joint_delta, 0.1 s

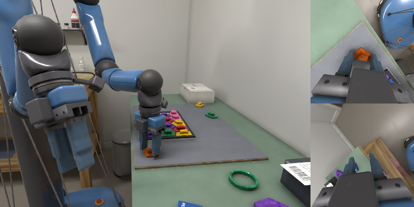R joints 40 -5 137 1 -106 68, 358 -449 177, 34 -27 -90, -88 26 -41, 39. L joints -46 26 73 0 -99 -78, 434 -150 34, 0 0 -100, -83 56 1, 45. Torso joints 694. Base. Camera 532 -714 377, -14 94 -31, 99 15 1

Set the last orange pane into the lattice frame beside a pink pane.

L500501497500502499460 B500500500
